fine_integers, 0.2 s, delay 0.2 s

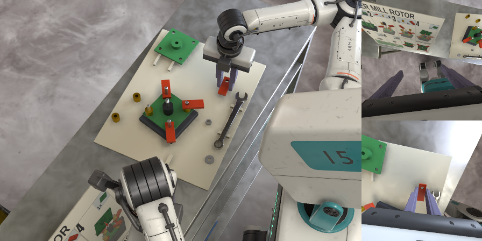R 319 -432 43, 1 0 -100, -99 15 -1, 24. L 353 118 346, 0 0 -100, 0 -100 0, 128. Base. Camera 235 343 1221, 14 -47 -87, -97 -23 -3
31915,-43195,4274,-20435,23803,-98,2356,35320,11781,34637,31406,-14,-8,12800,0,0,0

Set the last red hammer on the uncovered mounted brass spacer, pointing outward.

37153,-39364,10792,-16954,26465,-47,1855,35332,11797,34628,31404,-14,-8,12800,-19,3,-1
